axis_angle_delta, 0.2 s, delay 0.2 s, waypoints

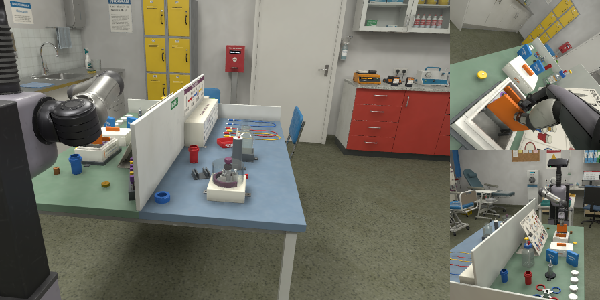R 622 108 148, 0 0 -100, 100 -3 0, 0, tips 13 32 105, 21 44 106, 6 45 105, -8 32 50. Base. Camera -662 -598 560, 94 8 -34, 10 -99 3

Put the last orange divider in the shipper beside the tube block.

position: 0.0 0.0 -0.5; rotation: -0.04 -0.20 -0.98 2.2; gripper: 0.0; thumb: 0.1 1.4 -0.5; index: -0.3 -0.8 -0.3; middle: -0.1 -0.6 -0.3; ring: 0.0 0.0 0.0
base: 0.0 0.0 0.0
